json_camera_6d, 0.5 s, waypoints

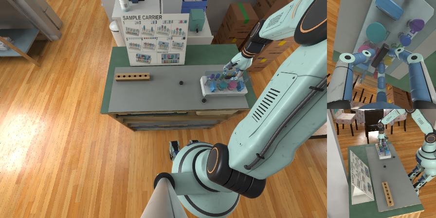R 408 -202 663, 2 41 91, -3 -91 42, 32, tips 0 -24 147, 21 12 147, -21 12 147. Base. Camera 1493, 0 -36 -93
{"arm": {"position": [0.408, -0.202, 0.663], "rotation": [-0.999, 0.038, 0.002, -0.033, -0.909, 0.415], "gripper": 0.032, "thumb": [0.000, -0.024, 0.147], "index": [0.021, 0.012, 0.147], "middle": [-0.021, 0.012, 0.147]}, "base": [0.000, 0.000, 0.000]}

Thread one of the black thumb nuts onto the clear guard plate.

{"arm": {"position": [0.369, -0.218, 0.632], "rotation": [-0.979, 0.193, -0.059, -0.201, -0.897, 0.393], "gripper": 0.035, "thumb": [0.000, -0.026, 0.147], "index": [0.022, 0.012, 0.147], "middle": [-0.022, 0.013, 0.147]}, "base": [0.000, 0.000, 0.000]}
